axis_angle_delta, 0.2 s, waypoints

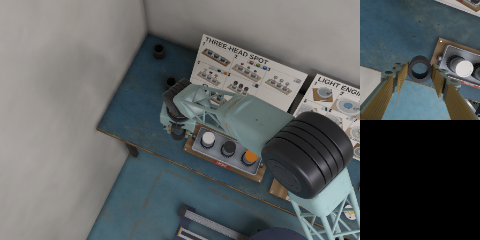R 727 -324 134, 2 0 -100, -98 -17 -2, 57. Base. Camera 571 40 1412, 12 -30 -95, -92 -40 1

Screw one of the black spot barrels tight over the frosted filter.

position: -11.3 -2.9 2.8; rotation: 0.00 0.03 1.00 33.1; gripper: 4.7
base: 0.0 0.0 0.0
